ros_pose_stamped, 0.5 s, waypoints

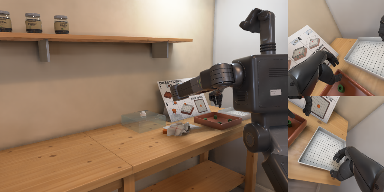R 521 -254 789, -19 -5 -98, 95 24 -19, 32, tips 15 23 124, 24 71 125, 6 70 125, -10 41 66, -21 39 60. L 548 -24 798, 14 -18 -97, -98 7 -16, 32, tips 15 -23 125, 24 -70 125, 7 -71 125, -10 -41 66, -22 -39 59. Base. Camera -889 727 1156, 97 -15 -18, -16 -99 -2
right_pose: {position: {x: 0.5210, y: -0.2535, z: 0.7886}, orientation: {x: -0.613, y: -0.784, z: 0.077, w: 0.058}}
right_gripper: {position: 0.0320}
right_thumb: {thumb_x: 0.0151, thumb_y: 0.0235, thumb_z: 0.1244}
right_index: {index_x: 0.0239, index_y: 0.0707, index_z: 0.1255}
right_middle: {middle_x: 0.0065, middle_y: 0.0702, middle_z: 0.1249}
right_ring: {ring_x: -0.0100, ring_y: 0.0406, ring_z: 0.0662}
right_little: {little_x: -0.0210, little_y: 0.0394, little_z: 0.0595}
left_pose: {position: {x: 0.5479, y: -0.0244, z: 0.7984}, orientation: {x: 0.671, y: -0.733, z: 0.114, w: 0.007}}
left_gripper: {position: 0.0321}
left_thumb: {thumb_x: 0.0150, thumb_y: -0.0234, thumb_z: 0.1247}
left_index: {index_x: 0.0238, index_y: -0.0703, index_z: 0.1254}
left_middle: {middle_x: 0.0067, middle_y: -0.0707, middle_z: 0.1250}
left_ring: {ring_x: -0.0096, ring_y: -0.0407, ring_z: 0.0661}
left_little: {little_x: -0.0217, little_y: -0.0393, little_z: 0.0591}
base: {forward: 0.0000, left: 0.0000, turn_left: 0.000}

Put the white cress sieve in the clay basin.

right_pose: {position: {x: 0.5288, y: -0.3013, z: 0.7620}, orientation: {x: -0.516, y: -0.844, z: 0.125, w: 0.077}}
right_gripper: {position: 0.0321}
right_thumb: {thumb_x: 0.0153, thumb_y: 0.0237, thumb_z: 0.1246}
right_index: {index_x: 0.0238, index_y: 0.0698, index_z: 0.1255}
right_ring: {ring_x: -0.0103, ring_y: 0.0401, ring_z: 0.0655}
right_little: {little_x: -0.0215, little_y: 0.0394, little_z: 0.0596}
left_pose: {position: {x: 0.6093, y: -0.0714, z: 0.7812}, orientation: {x: 0.791, y: -0.598, z: 0.128, w: -0.020}}
left_gripper: {position: 0.0318}
left_thumb: {thumb_x: 0.0149, thumb_y: -0.0240, thumb_z: 0.1243}
left_index: {index_x: 0.0238, index_y: -0.0707, index_z: 0.1251}
left_middle: {middle_x: 0.0067, middle_y: -0.0713, middle_z: 0.1250}
left_ring: {ring_x: -0.0096, ring_y: -0.0407, ring_z: 0.0662}
left_little: {little_x: -0.0216, little_y: -0.0393, little_z: 0.0592}
